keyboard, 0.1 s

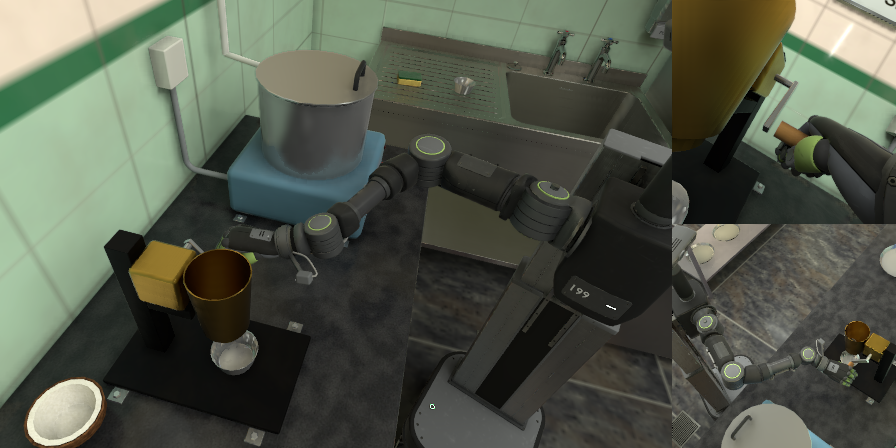R -167 642 527, -58 80 -17, -81 -55 21, 0, tips 17 54 109, 25 61 112, 6 52 114, -11 52 109, -28 58 99. Camera 781, 6 69 72, 100 -9 0

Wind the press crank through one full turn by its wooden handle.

> a13 f4 w3 ring 0 -1 0
